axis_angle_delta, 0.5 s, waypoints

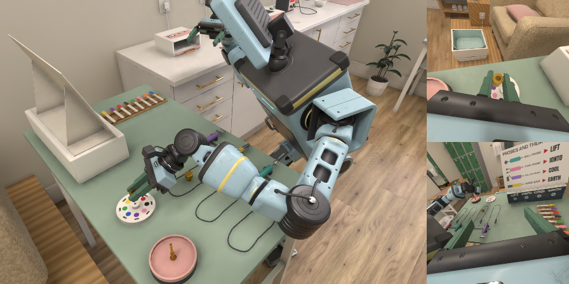R 303 -303 299, 73 62 -29, 64 -77 -5, 110. L 686 214 112, 80 -2 -59, -2 -100 1, 21. Base. Camera 667 742 685, -28 -72 -63, -93 37 0

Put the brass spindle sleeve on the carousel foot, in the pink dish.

right position: 0.0 0.0 0.0; rotation: -0.66 0.33 -0.68 0.1
left position: -6.7 11.0 1.7; rotation: 0.01 0.00 1.00 7.9; gripper: 0.0
base: 0.0 0.0 0.0
